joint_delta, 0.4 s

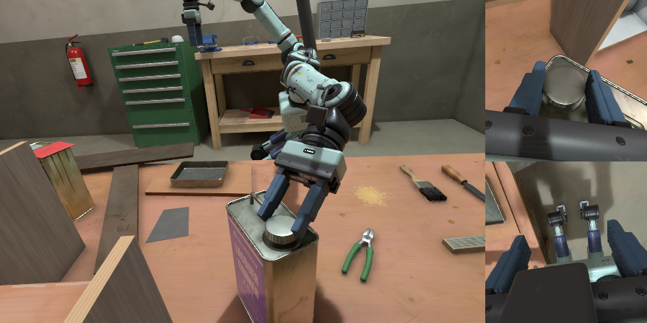R joints -42 29 -4 57 -21 97 34, 363 0 486, 0 0 -100, 0 -100 0, 94. L joints 76 62 -62 30 -59 -54 -71, 31 941 268, 49 69 -54, 81 -58 -1, 48. Torso joints 161. Camera 41 1247 520, 12 -89 -45, -99 -9 -8

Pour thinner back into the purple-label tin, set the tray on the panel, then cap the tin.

R498504500494499503501500 L521517493447479499544490
